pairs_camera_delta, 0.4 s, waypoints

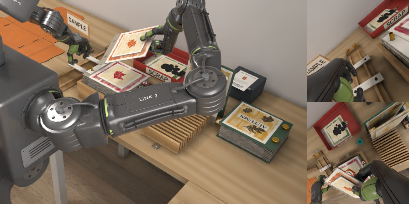R -24 -192 1199, -87 4 50, 38 70 61, 1, tips 15 37 125, 24 53 126, 6 54 125, -11 42 56, -22 42 50. L -282 -157 1465, -7 78 62, -59 46 -66, 18, tips 17 -24 107, 17 -70 108, 7 -44 74, -10 -40 65, -22 -39 59. Base. Camera 1632, 7 -78 -62

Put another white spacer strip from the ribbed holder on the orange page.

R: position x=-34 y=+39 z=+38 rotation rx=-2.8 ry=+0.5 rz=+17.3 grip=-1 thumb thumb_x=+2 thumb_y=+16 thumb_z=-6 index index_x=-2 index_y=-9 index_z=-4 middle middle_x=+0 middle_y=-7 middle_z=-3 ring ring_x=+0 ring_y=+0 ring_z=+0 little little_x=+0 little_y=+0 little_z=+0 | L: position x=-1 y=+5 z=+4 rotation rx=+0.0 ry=-0.2 rz=-0.1 grip=+1 thumb thumb_x=-1 thumb_y=+0 thumb_z=+1 index index_x=+0 index_y=+0 index_z=+0 middle middle_x=+0 middle_y=+0 middle_z=+0 ring ring_x=+0 ring_y=+0 ring_z=+0 little little_x=+0 little_y=+0 little_z=-1 | base forward=+0 left=+0 turn_left=+0.0
